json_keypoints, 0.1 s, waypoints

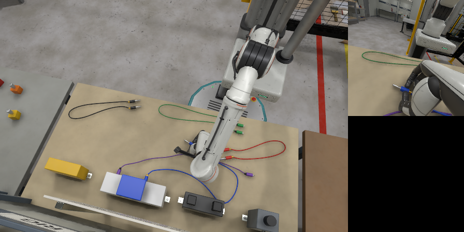R 529 -144 816, -5 -32 -94, -98 19 -1, 0, tips 25 50 153, 26 81 156, 9 62 95, -14 58 85, -30 58 76. Base. Camera 877 -101 1875, -40 -16 -90, -35 94 -1
{"arm": {"points": [535.8, -105.1, 929.6, 539.1, -145.8, 816.3, 519.4, -142.1, 816.2], "thumb": [24.9, 49.9, 153.2], "index": [26.1, 80.5, 155.5], "middle": [8.9, 61.6, 95.2], "ring": [-13.8, 57.8, 84.6], "little": [-30.2, 57.7, 76.4]}, "base": [0.0, 0.0, 0.000]}

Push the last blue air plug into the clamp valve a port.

{"arm": {"points": [535.2, -105.9, 932.8, 538.0, -146.6, 819.5, 518.4, -142.8, 819.4], "thumb": [25.9, 61.9, 149.3], "index": [28.1, 69.5, 150.5], "middle": [8.9, 62.6, 92.2], "ring": [-13.8, 58.8, 81.6], "little": [-30.2, 58.7, 73.4]}}
